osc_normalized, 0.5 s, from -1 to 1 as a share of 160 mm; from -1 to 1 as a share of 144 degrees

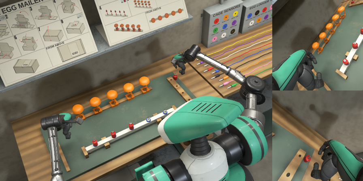R 710 -289 74, 0 1 -100, 100 0 0, 16, tips 17 25 106, 17 69 108, 6 44 74, -10 40 66, -21 39 60. L 534 389 181, 0 1 -100, -90 44 0, 17, tips 17 -25 106, 17 -70 108, 6 -44 74, -10 -40 66, -21 -39 59. Base. Camera -423 447 1306, 65 -27 -71, -46 -88 -9

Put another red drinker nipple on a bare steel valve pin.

[0.000, 0.067, -0.266, 0.000, 0.000, 0.000, 0.66, 0.000, 0.000, 0.000, 0.000, 0.000, 0.000, 0.000, 0.000, 0.000, 0.000, 0.000, 0.000, 0.000, 0.000, 0.000, 0.000, 0.000, 0.000, 0.000, 0.000, 0.000, 0.65, 0.000, 0.000, 0.000, 0.000, 0.000, 0.000, 0.000, 0.000, 0.000, 0.000, 0.000, 0.000, 0.000, 0.000, 0.000, 0.000, 0.000, 0.000]
